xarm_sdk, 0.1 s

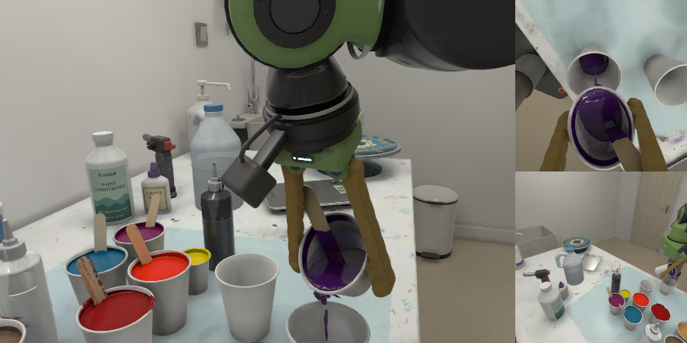R 217 386 140, 25 -26 -93, 71 70 -1, 69. Camera -90 527 340, 94 -19 -29, -21 -98 -3
arm.set_servo_cartesian([216.8, 386.3, 140.3, -179.5, 21.2, 134.6])
arm.set_gripper_position(611)

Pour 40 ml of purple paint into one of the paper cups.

arm.set_servo_cartesian([219.2, 386.9, 153.3, -179.8, 11.5, 134.5])
arm.set_gripper_position(555)
